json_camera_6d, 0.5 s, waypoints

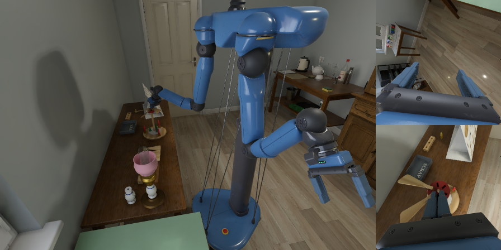R -298 -154 1542, -37 44 82, 76 -36 54, 7. L 416 198 495, 28 94 -18, -37 28 88, 94. Base. Camera 1668, -5 -86 -50
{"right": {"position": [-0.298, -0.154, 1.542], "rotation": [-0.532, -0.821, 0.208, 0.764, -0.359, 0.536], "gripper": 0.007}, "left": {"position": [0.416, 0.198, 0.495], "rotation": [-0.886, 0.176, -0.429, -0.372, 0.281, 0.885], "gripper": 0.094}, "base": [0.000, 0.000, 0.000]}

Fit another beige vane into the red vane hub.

{"right": {"position": [-0.297, -0.142, 1.549], "rotation": [-0.532, -0.821, 0.208, 0.764, -0.359, 0.537], "gripper": 0.000}, "left": {"position": [0.416, 0.198, 0.494], "rotation": [-0.886, 0.176, -0.429, -0.372, 0.280, 0.885], "gripper": 0.094}, "base": [0.000, 0.000, 0.000]}
